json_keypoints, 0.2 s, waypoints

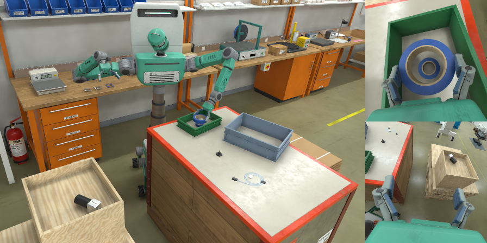R 373 -426 1263, 84 22 -50, 26 -96 1, 116. L 473 228 960, 34 -65 -68, -88 -47 0, 106. Base. Camera 2310 -495 2041, -83 26 -50, 27 96 6
{"right": {"points": [272.4, -452.8, 1323.3, 354.9, -360.5, 1262.5, 390.9, -491.7, 1264.5]}, "left": {"points": [431.9, 306.3, 1041.4, 417.7, 198.9, 960.1, 528.7, 258.0, 959.8]}, "base": [0.0, 0.0, 0.000]}

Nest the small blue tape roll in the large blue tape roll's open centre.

{"right": {"points": [272.3, -453.0, 1323.6, 354.9, -360.9, 1262.8, 390.8, -492.0, 1264.9]}, "left": {"points": [430.6, 305.5, 1028.4, 424.5, 202.7, 946.9, 518.9, 252.9, 946.6]}, "base": [0.1, 0.0, 0.000]}
